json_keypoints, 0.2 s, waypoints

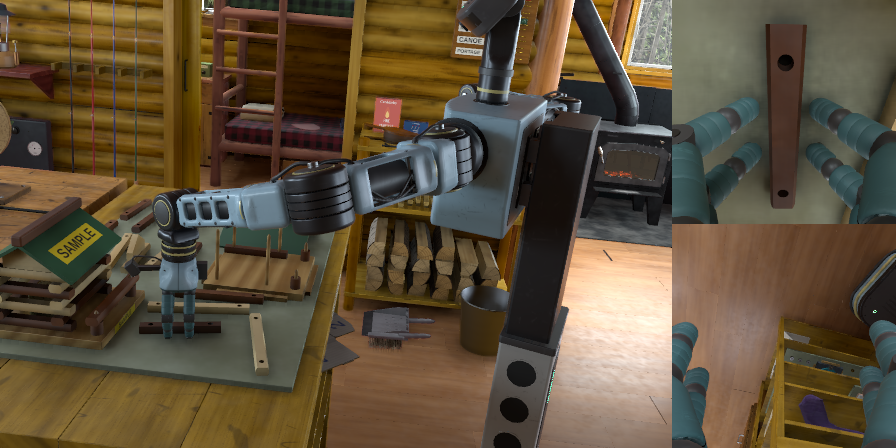R 231 -647 135, 0 0 -100, -59 81 0, 112, tips 19 -66 131, 19 66 131, -19 66 131, -19 -66 131. L 462 433 26, 0 0 -100, 57 -82 0, 32, tips 19 24 131, 19 -24 131, -19 -25 131, -19 25 131. Base. Camera -209 1324 629, 37 -87 -34, -91 -42 8
{"right": {"points": [231.6, -647.7, 254.7, 270.1, -700.8, 134.6, 192.8, -594.2, 134.8], "thumb": [18.6, -65.9, 131.1], "index": [18.6, 65.7, 131.2], "middle": [-18.6, 65.7, 131.2], "ring": [-18.6, -65.7, 131.2]}, "left": {"points": [462.2, 433.3, 146.0, 477.1, 411.5, 26.1, 447.1, 454.5, 26.0], "thumb": [18.6, 24.2, 130.6], "index": [18.6, -24.3, 130.7], "middle": [-18.6, -24.5, 130.8], "ring": [-18.6, 24.6, 131.0]}, "base": [0.0, 0.0, 0.000]}

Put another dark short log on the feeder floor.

{"right": {"points": [231.7, -647.7, 254.7, 270.2, -700.8, 134.5, 192.9, -594.2, 134.8]}, "left": {"points": [462.3, 433.2, 144.8, 476.6, 412.4, 24.8, 448.0, 453.4, 24.7], "thumb": [18.6, 21.7, 130.6], "index": [18.6, -21.9, 130.6], "middle": [-18.6, -22.1, 130.8], "ring": [-18.6, 21.1, 131.0]}}
